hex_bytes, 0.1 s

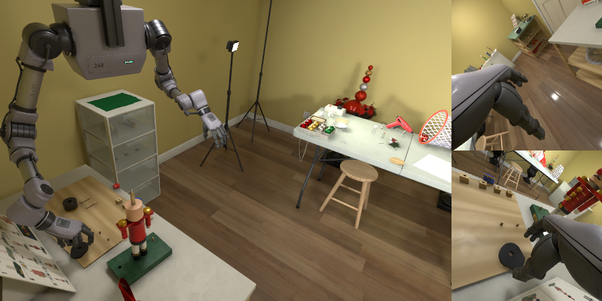R -485 835 675, 2 100 1, 97 -2 26, 72, tips 15 4 124, 24 90 125, 5 90 125, -11 40 67, -27 38 60. L -18 659 1182, 15 99 1, -64 9 76, 96, tips 15 12 123, 26 -105 124, 5 -106 125, -16 -106 122, -40 -102 103. Base. Camera 898, 4 51 86, 100 -7 0

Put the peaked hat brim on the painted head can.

81180382D8008007E33F5800800800800800800800800800800800800800800800800800800800800800000800800800800800800800800800800800800800800800800800800
